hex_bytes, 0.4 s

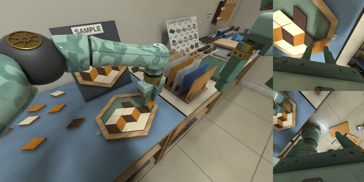R 239 141 174, 0 100 0, 100 0 7, 110. L 57 359 320, -2 100 -1, 80 2 60, 37. Base. Camera 420, 0 68 73, 100 0 0

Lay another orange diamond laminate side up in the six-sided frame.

8008008008008008000007E4836821800800800FE8800800800
